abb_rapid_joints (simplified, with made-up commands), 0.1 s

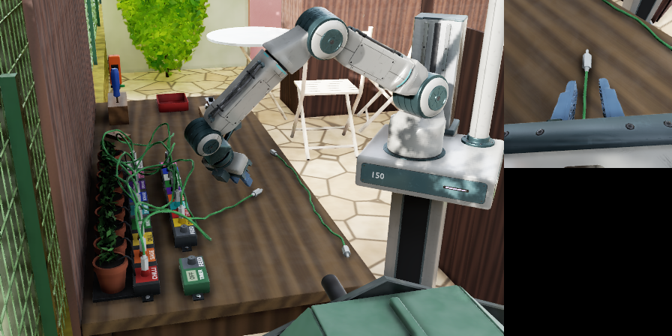R joints 32 55 -14 82 -12 80 -32, 364 -374 73, -67 10 -74, 12 99 2, 29. Torso joints 562. Base. Camera 1598 255 699, -83 -40 -39, -44 90 0
MoveAbsJ [32.1,55.3,-14.4,81.6,-11.9,80.0,-31.6], v10, fine, tool0;
g_MoveTo 28.6;
Set_torso [561.9];
Set_base [0.0,0.0,0.0];

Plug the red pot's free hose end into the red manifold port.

MoveAbsJ [31.9,55.9,-14.7,81.9,-12.8,79.8,-31.8], v80, fine, tool0;
Set_base [0.0,-0.1,0.0];
